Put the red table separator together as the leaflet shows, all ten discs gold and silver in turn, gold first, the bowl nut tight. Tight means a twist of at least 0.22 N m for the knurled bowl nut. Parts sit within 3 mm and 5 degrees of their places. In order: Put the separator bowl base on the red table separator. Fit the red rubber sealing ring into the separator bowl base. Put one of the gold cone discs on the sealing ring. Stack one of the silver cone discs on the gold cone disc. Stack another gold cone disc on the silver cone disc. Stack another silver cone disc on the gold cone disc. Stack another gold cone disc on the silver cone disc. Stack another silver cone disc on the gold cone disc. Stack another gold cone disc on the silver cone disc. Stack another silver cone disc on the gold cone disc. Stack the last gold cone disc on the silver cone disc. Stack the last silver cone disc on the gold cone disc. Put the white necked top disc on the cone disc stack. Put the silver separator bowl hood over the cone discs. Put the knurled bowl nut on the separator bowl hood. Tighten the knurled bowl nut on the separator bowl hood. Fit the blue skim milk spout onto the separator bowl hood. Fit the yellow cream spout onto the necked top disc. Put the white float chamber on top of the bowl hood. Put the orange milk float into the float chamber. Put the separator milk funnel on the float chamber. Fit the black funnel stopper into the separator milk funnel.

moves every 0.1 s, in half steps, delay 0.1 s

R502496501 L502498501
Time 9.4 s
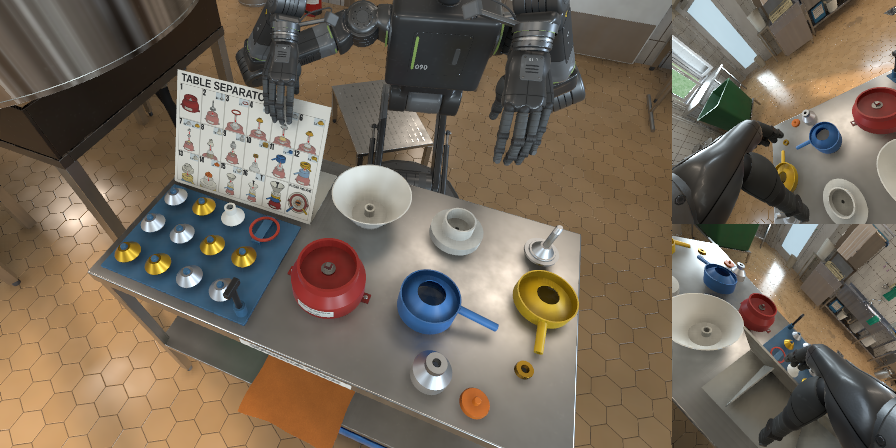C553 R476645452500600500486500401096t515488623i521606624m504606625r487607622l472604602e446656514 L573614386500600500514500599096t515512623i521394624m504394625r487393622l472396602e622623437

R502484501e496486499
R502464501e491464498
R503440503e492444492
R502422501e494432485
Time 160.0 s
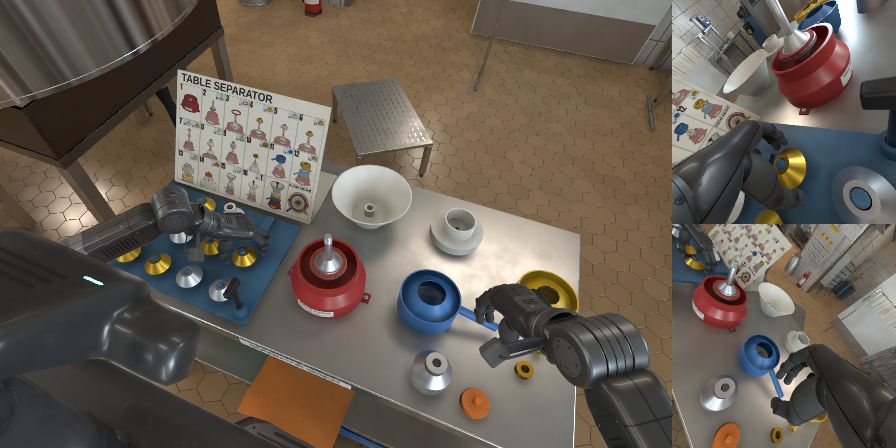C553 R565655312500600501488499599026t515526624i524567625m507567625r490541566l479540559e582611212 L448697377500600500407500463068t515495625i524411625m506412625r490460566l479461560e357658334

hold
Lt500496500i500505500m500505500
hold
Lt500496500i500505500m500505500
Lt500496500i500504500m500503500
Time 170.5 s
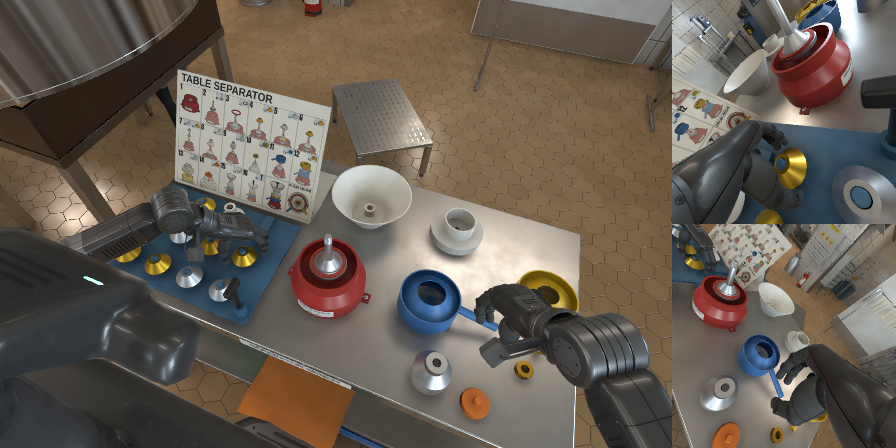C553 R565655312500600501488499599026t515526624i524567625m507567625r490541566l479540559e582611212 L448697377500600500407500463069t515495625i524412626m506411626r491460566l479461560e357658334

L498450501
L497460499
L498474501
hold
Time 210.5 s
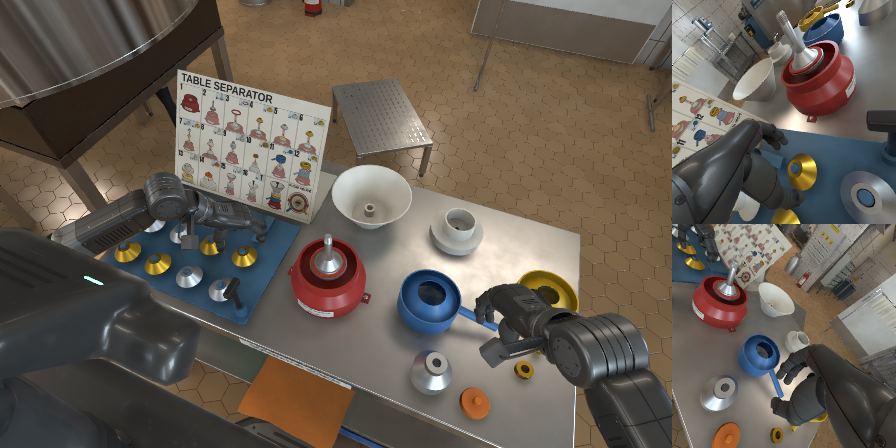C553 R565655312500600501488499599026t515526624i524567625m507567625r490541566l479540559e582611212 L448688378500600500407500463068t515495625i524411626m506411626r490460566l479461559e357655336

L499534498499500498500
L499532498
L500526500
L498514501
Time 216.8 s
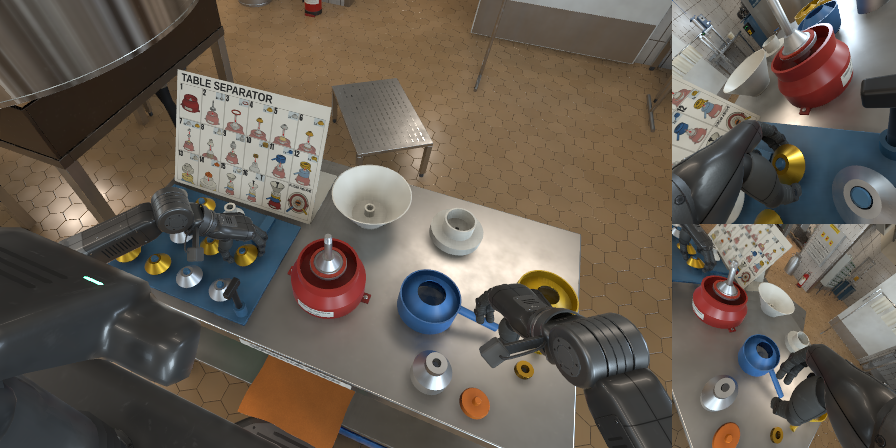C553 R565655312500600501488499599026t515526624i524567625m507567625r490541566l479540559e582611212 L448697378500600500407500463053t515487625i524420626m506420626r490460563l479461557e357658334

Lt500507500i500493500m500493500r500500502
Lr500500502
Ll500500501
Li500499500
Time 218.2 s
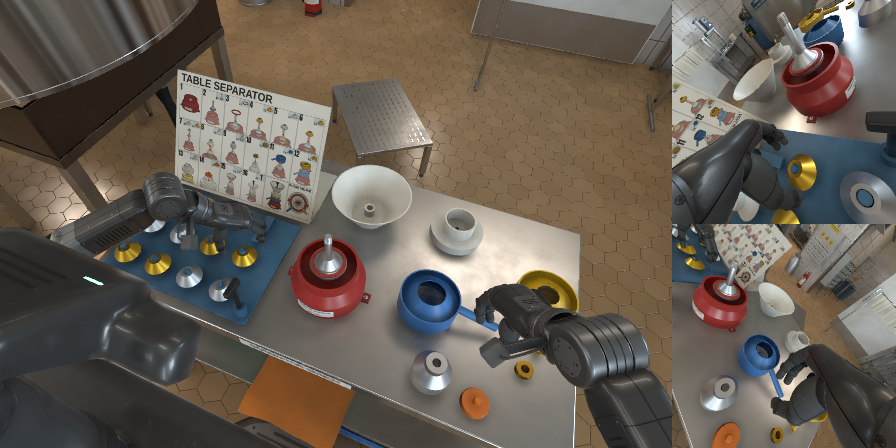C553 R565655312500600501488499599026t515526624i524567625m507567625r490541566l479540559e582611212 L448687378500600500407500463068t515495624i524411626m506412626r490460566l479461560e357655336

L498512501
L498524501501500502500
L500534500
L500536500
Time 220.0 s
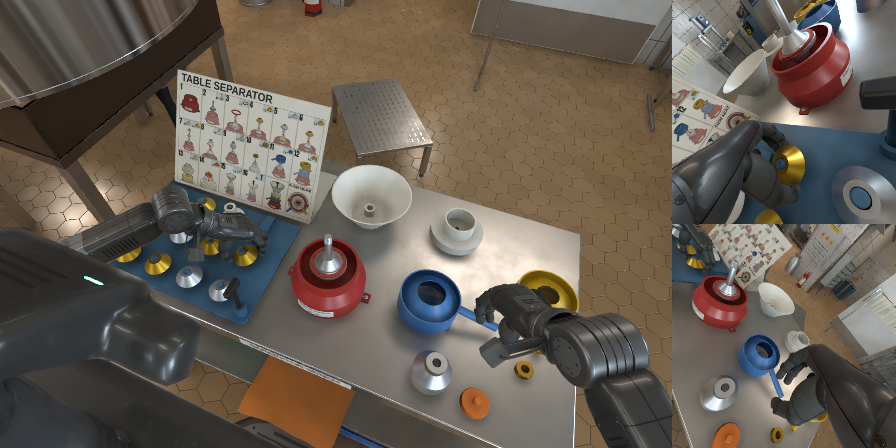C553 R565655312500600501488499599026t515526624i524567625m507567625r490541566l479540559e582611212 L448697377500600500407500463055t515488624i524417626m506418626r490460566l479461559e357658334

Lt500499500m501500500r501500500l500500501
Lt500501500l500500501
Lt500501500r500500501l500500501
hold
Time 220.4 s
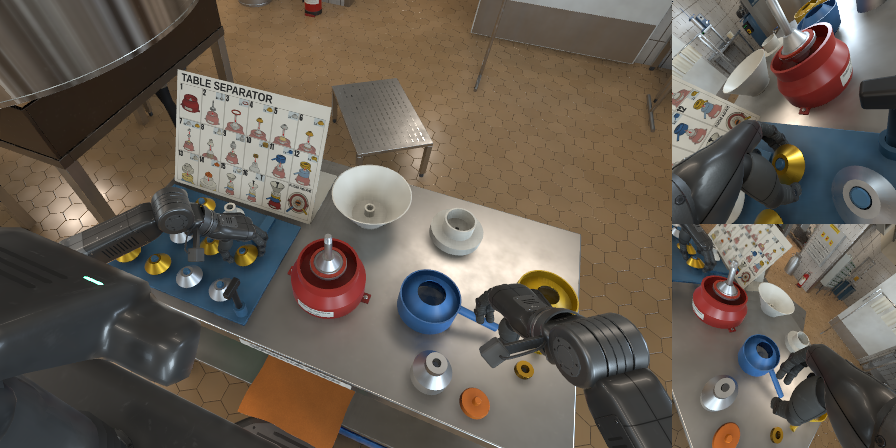C553 R565655312500600501488499599026t515526624i524567625m507567625r490541566l479540559e582611212 L448697377499600500407500463053t515487624i524419626m507419625r491460566l479461560e357658334

hold
Lt500505500i500494500m500494500
Lt500508500i500492500m500492500
hold
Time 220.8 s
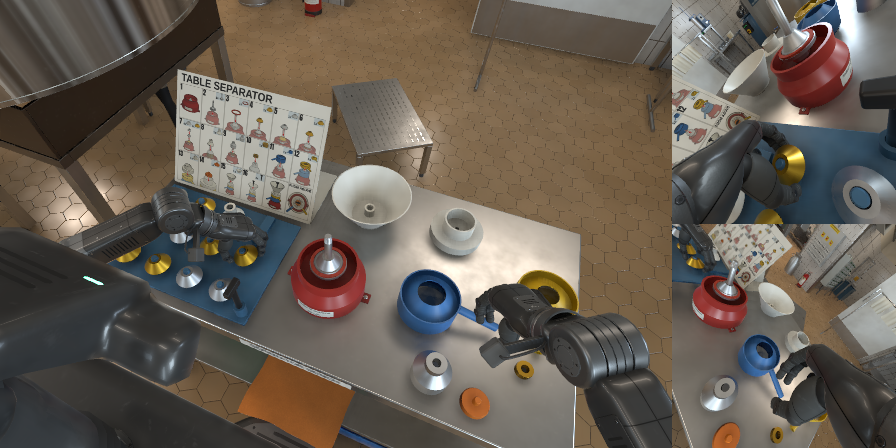C553 R565655312500600501488499599026t515526624i524567625m507567625r490541566l479540559e582611212 L448697377499600500407500463054t515488624i524419626m507419625r490460566l478461560e357658334

Lt500503500
hold
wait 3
L500478500
L498458501
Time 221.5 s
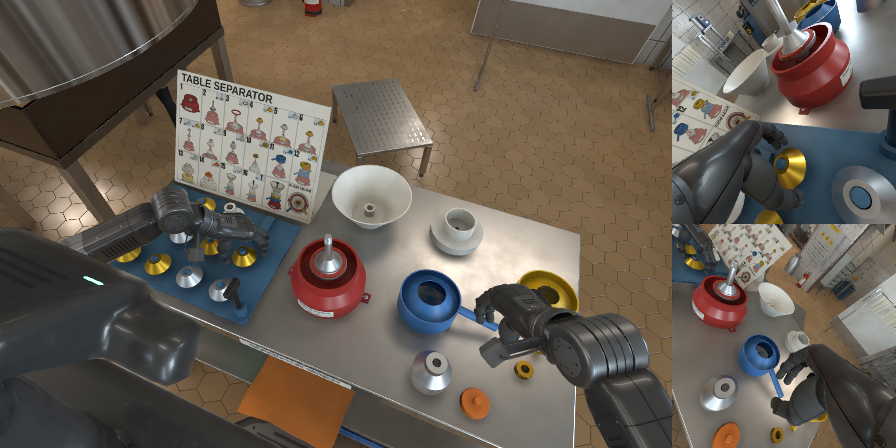C553 R565655312500600501488499599026t515526624i524567625m507567625r490541566l479540559e582611212 L448697377499600500407500463069t515495624i524411626m507411625r490460566l478461560e357658334

L499450503
L498458501
L498474501
L498490501
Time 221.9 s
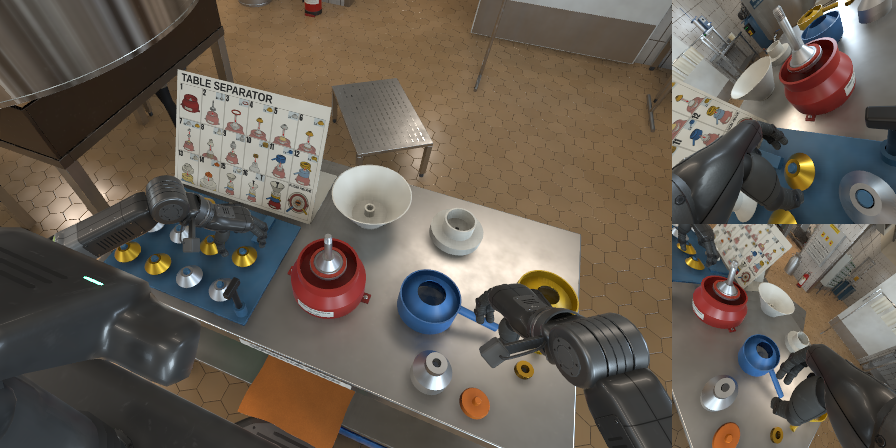C553 R565655312500600501488499599026t515526624i524567625m507567625r490541566l479540559e582611212 L448688378500600500407500463069t515495624i524411626m507411625r490460566l478461560e357655336

hold
hold
L499512498
L499524498
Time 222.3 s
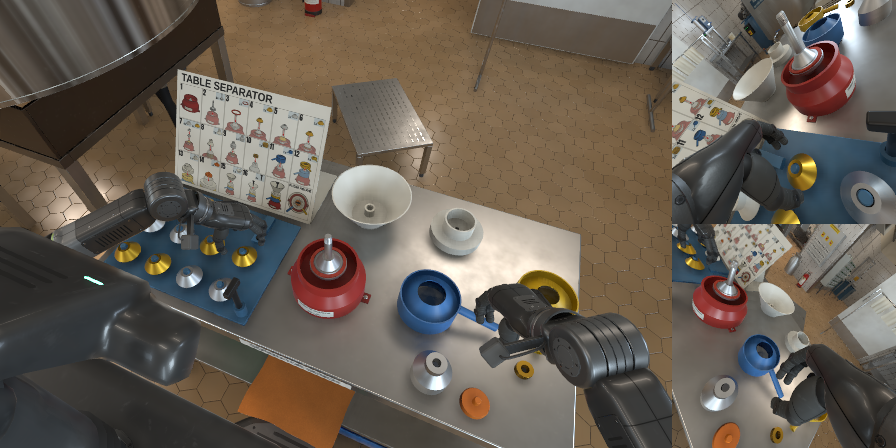C553 R565655312500600501488499599026t515526624i524567625m507567625r490541566l479540559e582611212 L448687378500600500407500463069t515495624i524411626m507411625r490460566l478461560e357655337

L500534500
L500536500
L499532498
L500524500
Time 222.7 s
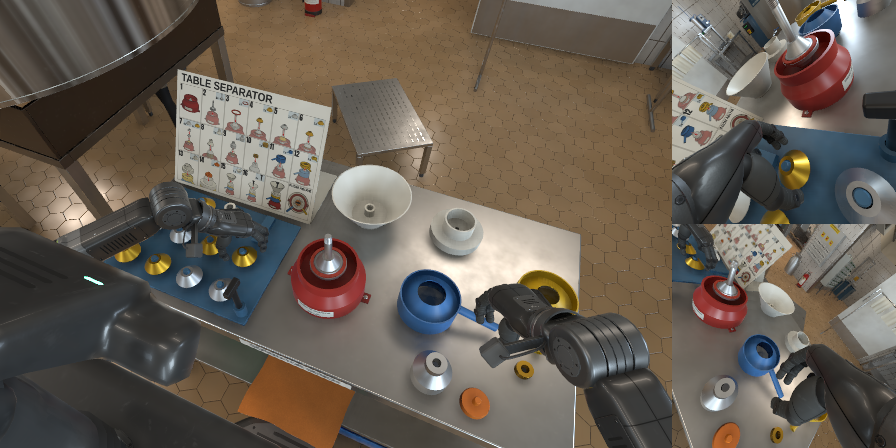C553 R565655312500600501488499599026t515526624i524567625m507567625r490541566l479540559e582611212 L448695377499600500407499463069t515495624i524411626m507411625r490460566l478461560e357657335

L498514501
hold
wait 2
Lt500494500i500504500m500505500
L500498500
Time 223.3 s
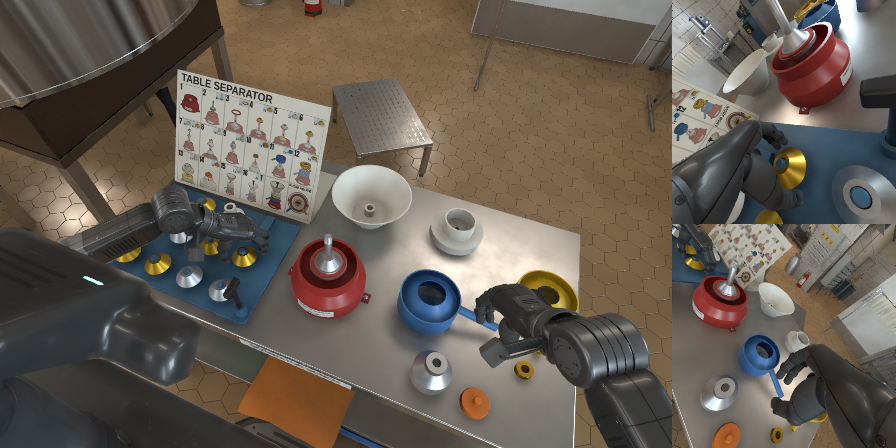C553 R565655312500600501488499599026t515526624i524567625m507567625r490541566l479540559e582611212 L448697377499600500407500463069t515495624i524411626m507411625r490460566l478461560e357658334

Lt500495500i500504500m500505500
Lt500497500i500504500m500504500
Li500501500m500501500l500500499
Lt500497500i500501500m500501500r500500498l501500498
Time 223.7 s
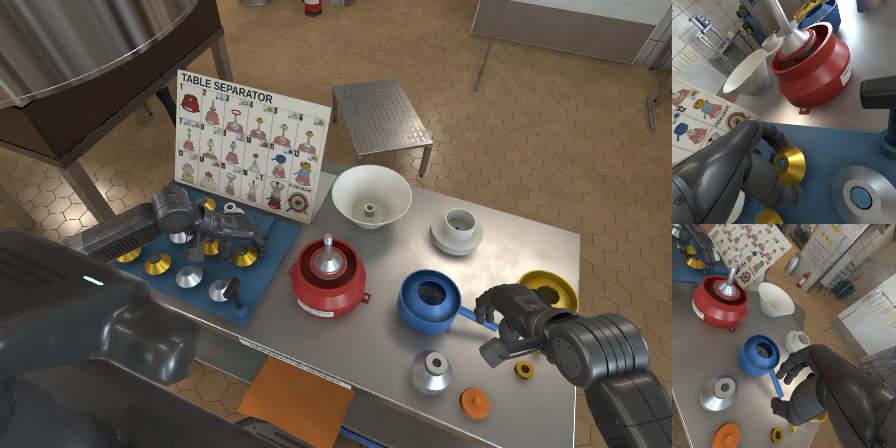C553 R565655312500600501488499599026t515526624i524567625m507567625r490541566l479540559e582611212 L448697377499600500407500463058t515489624i524416626m507417625r490460566l478461560e357658334

Lt500499500m500501500r499500500l501500500
Lt500498500i500502500m500502500r500500499l500500499
Lt500501500m500501500r500500501l500500501
Lt500501500
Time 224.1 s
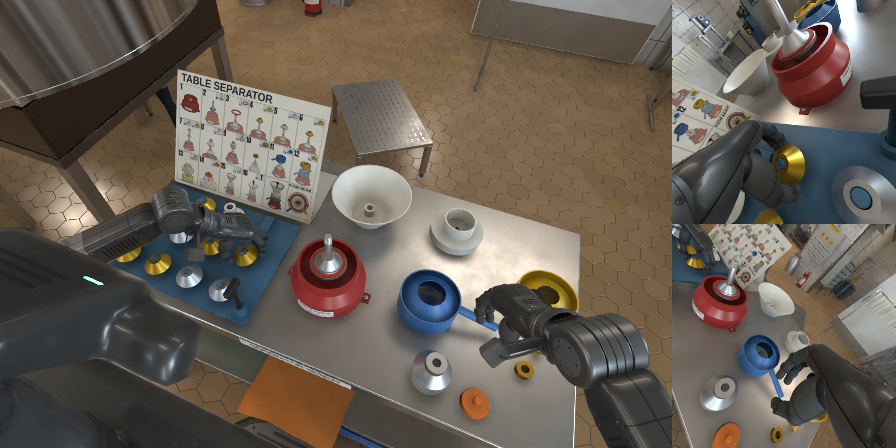C553 R565655312500600501488499599026t515526624i524567625m507567625r490541566l479540559e582611212 L448697377499600500407500463055t515488624i524417626m507418625r490460565l479461559e357658334

hold
hold
hold
Lt500501500i500499500m500498500
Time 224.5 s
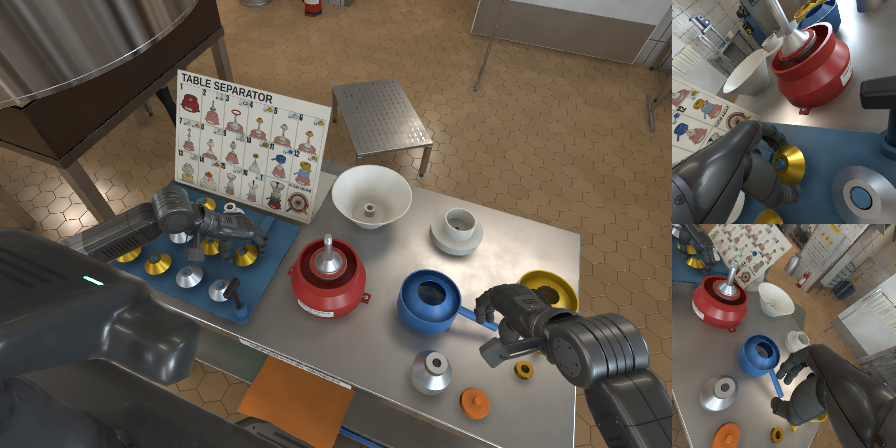C553 R565655312500600501488499599026t515526624i524567625m507567625r490541566l479540559e582611212 L448697377499600500407500463054t515488624i524418626m507419625r490460566l479461560e357658334

Lt500506500i500493500m500493500
Lt500507500m500493500
hold
hold
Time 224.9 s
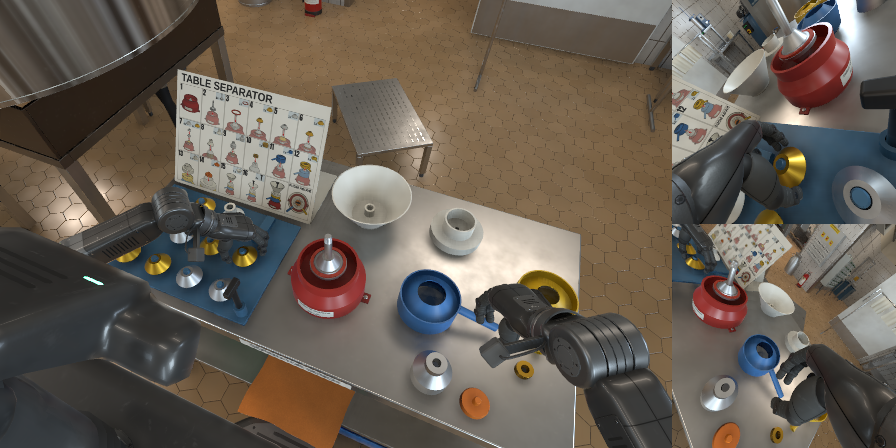C553 R565655312500600501488499599026t515526624i524567625m507567625r490541566l479540559e582611212 L448697377499600500407500463062t515492624i524414626m507414626r490460566l479461560e357658334

hold
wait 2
L500478500
L498458501
L498450501
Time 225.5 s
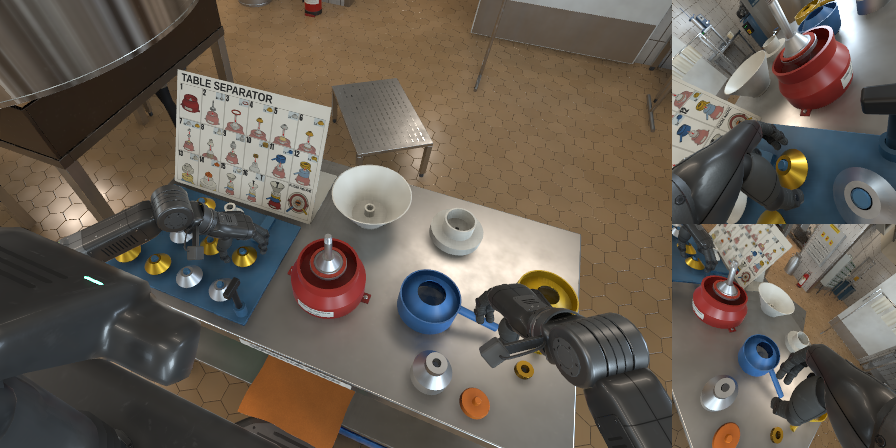C553 R565655312500600501488499599026t515526624i524567625m507567625r490541566l479540559e582611212 L448696377500600500407500463068t515495624i524412626m507412625r490460566l479461560e357657334

L499458498499500498500
L499474498
L498490501
hold
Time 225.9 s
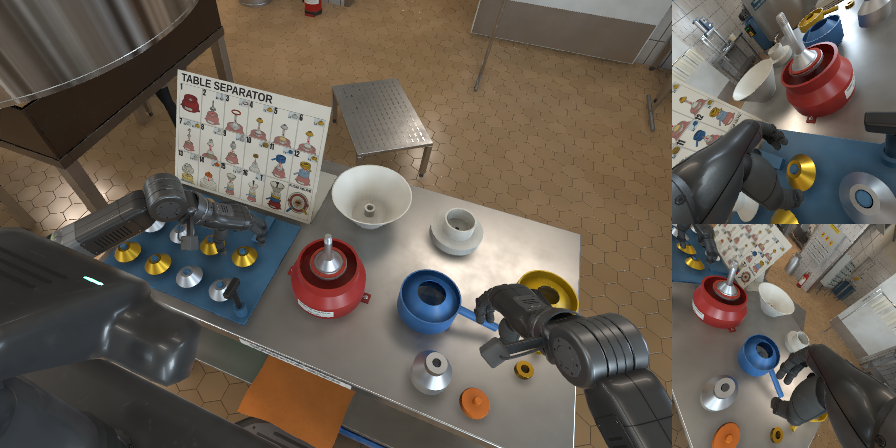C553 R565655312500600501488499599026t515526624i524567625m507567625r490541566l479540559e582611212 L448687377500600500407500463068t515495624i524412626m507412625r490460566l479461560e357655336

hold
L498512501
L498526501
L500534500
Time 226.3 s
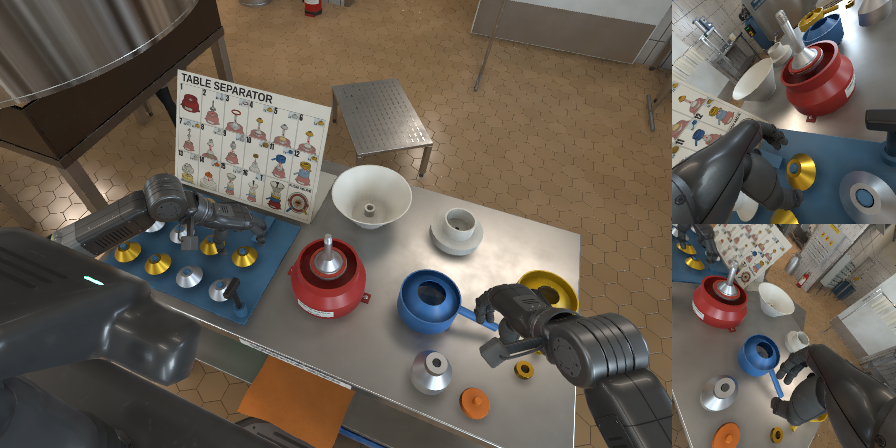C553 R565655312500600501488499599026t515526624i524567625m507567625r490541566l479540559e582611212 L448689378500600500407500463068t515495624i524412626m507412625r490460566l479461560e357655336

L500536500
L498532501501500502500
L498526501
L500514500
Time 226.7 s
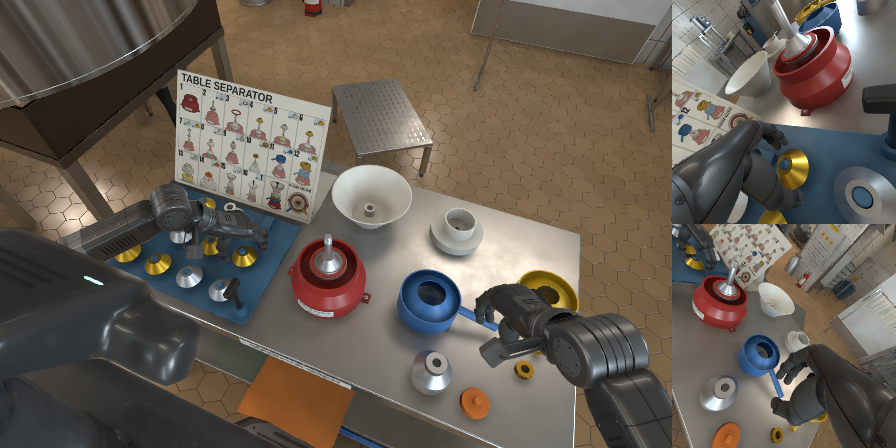C553 R565655312500600501488499599026t515526624i524567625m507567625r490541566l479540559e582611212 L448696378499600500407499463068t515495624i524412626m507412625r490460566l479461560e357657334

L500504500
hold
hold
Lt500494500i500504500m500505500
hold
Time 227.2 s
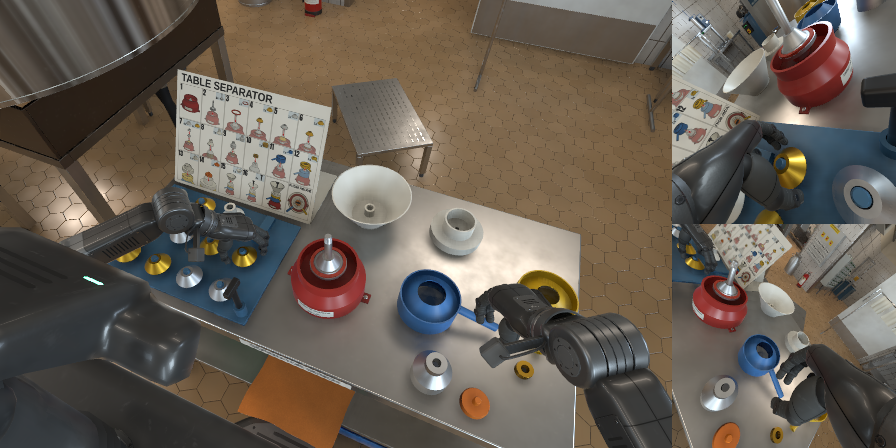C553 R565655312500600501488499599026t515526624i524567625m507567625r490541566l479540559e582611212 L448697378499600500407500463068t515495624i524412626m507412625r490460566l479461560e357658334

Lt500495500i500504500m500505500
Lt500497500i500504500m500503500
L500498500t500497500i500501500r500500499l500500499
Lt500499500i500501500r500500501l501500500
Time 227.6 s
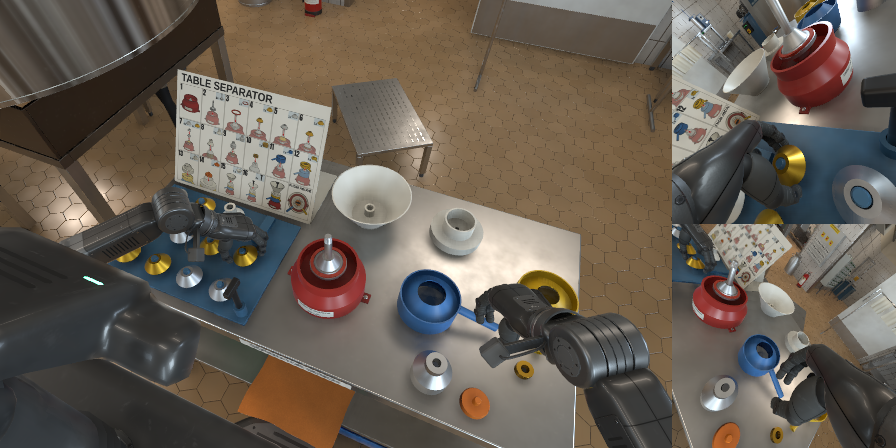C553 R565655312500600501488499599026t515526624i524567625m507567625r490541566l479540559e582611212 L448697378499600500407500463057t515489624i524417626m507417625r490460566l479461560e357658334

Lt500498500i500501500m500502500r500500499l500500499
Lt500498500i500502500l500500499
Lt500499500i500501500m499500500r500499500l500500501
Lm500499500r500500501l500500501
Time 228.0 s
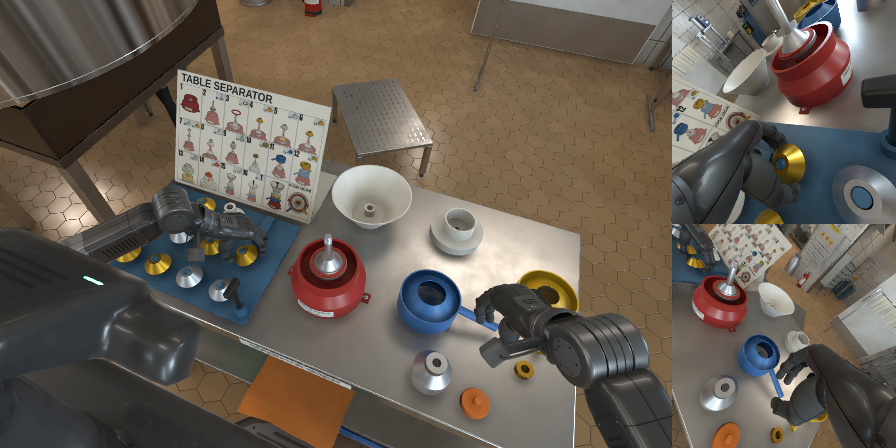C553 R565655312500600501488499599026t515526624i524567625m507567625r490541566l479540559e582611212 L448697378499600500407499463053t515487624i524419626m507420626r490460565l478461559e357658334

Lt500501500
hold
hold
hold
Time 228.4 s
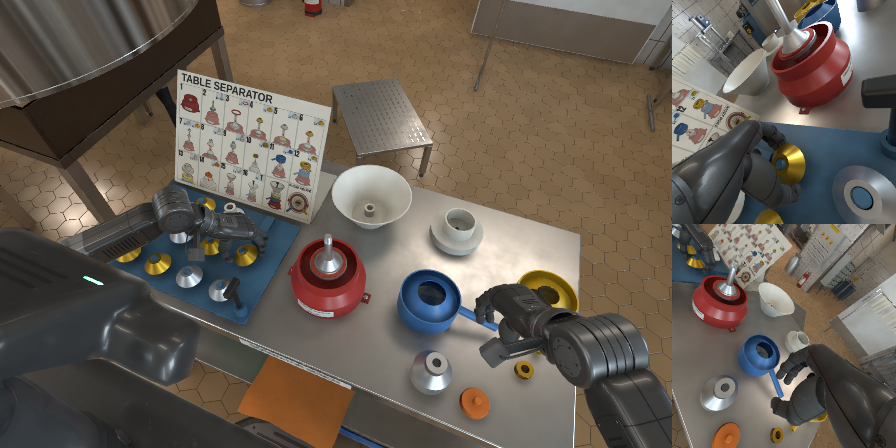C553 R565655312500600501488499599026t515526624i524567625m507567625r490541566l479540559e582611212 L448697378499600500407500463054t515488624i524419626m507419626r490460566l478461560e357658334

Lt500502500i500498500m500498500
Lt500507500i500493500m500493500
Lt500507500i500493500m500493500
hold
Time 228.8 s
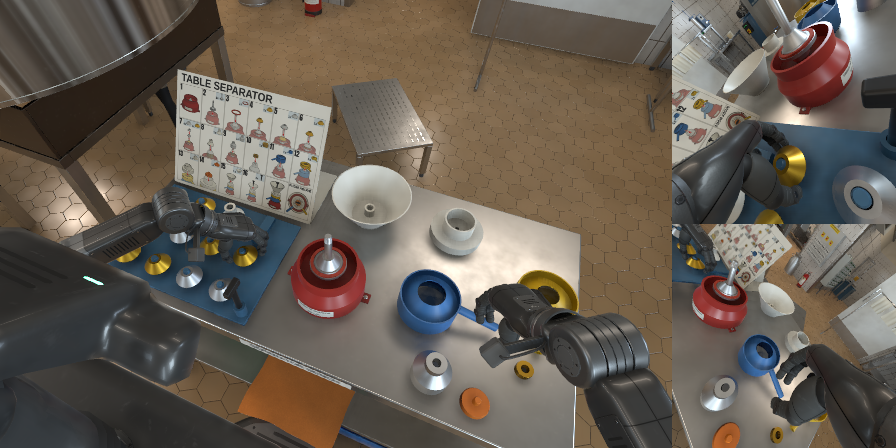C553 R565655312500600501488499599026t515526624i524567625m507567625r490541566l479540559e582611212 L448697378499600500407500463059t515490624i524416626m507416626r490460566l478461560e358658334

hold
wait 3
L497478499
L497456499
L498450501
